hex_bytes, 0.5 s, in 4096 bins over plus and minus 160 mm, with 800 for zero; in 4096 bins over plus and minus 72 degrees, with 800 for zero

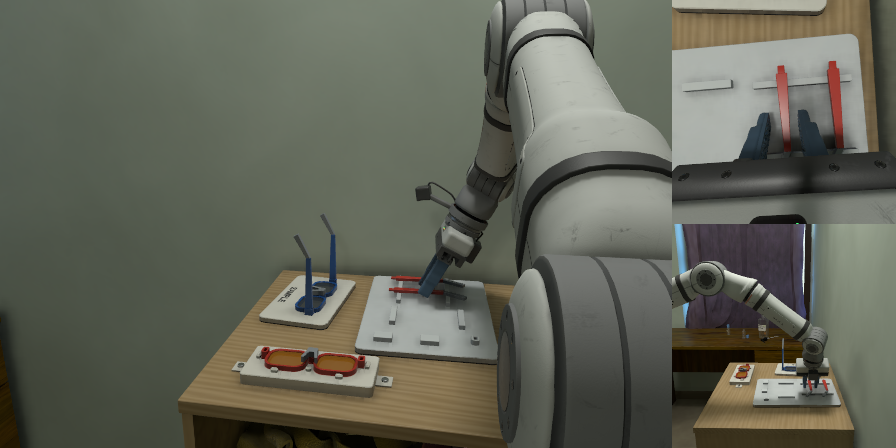R 159 376 922, -45 89 7, 16 0 99, 30. Base. Camera 1310, 0 27 96, 100 0 0

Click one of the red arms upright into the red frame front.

81080484D7FD7FF80DFFF800800800
